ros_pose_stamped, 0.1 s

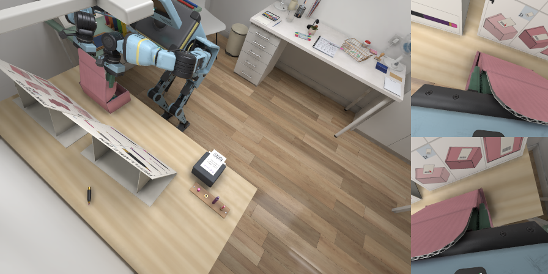R 574 -131 165, 37 -1 -93, -9 -100 -3, 2. L 576 58 164, 37 1 -93, 9 -100 3, 2. Base. Camera 936 752 878, -51 -20 -84, -58 79 17
right_pose: {position: {x: 0.5735, y: -0.1311, z: 0.1648}, orientation: {x: -0.981, y: 0.049, z: -0.189, w: 0.004}}
right_gripper: {position: 0.0024}
left_pose: {position: {x: 0.5762, y: 0.0579, z: 0.1642}, orientation: {x: 0.981, y: 0.045, z: 0.188, w: 0.004}}
left_gripper: {position: 0.0024}
base: {forward: 0.0000, left: 0.0000, turn_left: 0.000}

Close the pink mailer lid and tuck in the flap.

right_pose: {position: {x: 0.5590, y: -0.1271, z: 0.1439}, orientation: {x: -0.958, y: 0.055, z: -0.282, w: 0.008}}
right_gripper: {position: 0.0025}
left_pose: {position: {x: 0.5622, y: 0.0541, z: 0.1443}, orientation: {x: 0.957, y: 0.051, z: 0.285, w: 0.011}}
left_gripper: {position: 0.0019}
base: {forward: 0.0001, left: 0.0000, turn_left: 0.000}
